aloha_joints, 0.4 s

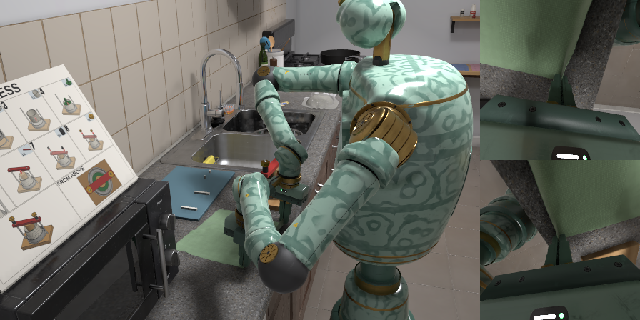R joints 95 12 -128 126 84 -75 72, 271 -69 23, 9 -4 -99, 94 -32 10, 2. L joints 44 42 -69 123 85 -113 2, 346 156 23, 11 -3 -99, -95 30 -12, 2. Torso joints 430. Base. Camera 128 1126 726, 20 -90 -39, -98 -21 -4
[0.774, 0.733, -1.204, 2.154, 1.478, -1.981, 0.026, 0.02, 1.655, 0.206, -2.237, 2.206, 1.459, -1.318, 1.262, 0.02, 0.430, 0.000, 0.000, 0.000]

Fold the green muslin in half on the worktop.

[0.754, 0.745, -1.210, 2.175, 1.442, -1.968, 0.031, 0.00, 1.643, 0.187, -2.245, 2.213, 1.434, -1.334, 1.308, 0.00, 0.430, 0.000, 0.000, 0.000]
